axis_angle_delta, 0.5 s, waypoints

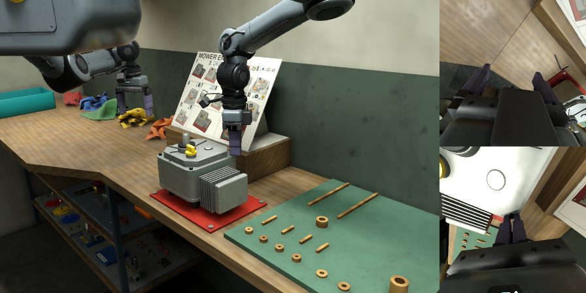R 435 -183 145, 0 -1 -100, 99 12 0, 9. L 590 229 193, 0 0 -100, 0 -100 0, 94. Base. Camera -512 -499 521, 88 34 -34, 34 -94 -4

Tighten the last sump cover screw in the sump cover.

right position: -0.2 0.0 0.0; rotation: 0.00 -0.02 -1.00 16.3; gripper: 2.4
left position: 0.0 0.0 0.0
base: 0.0 0.0 0.0
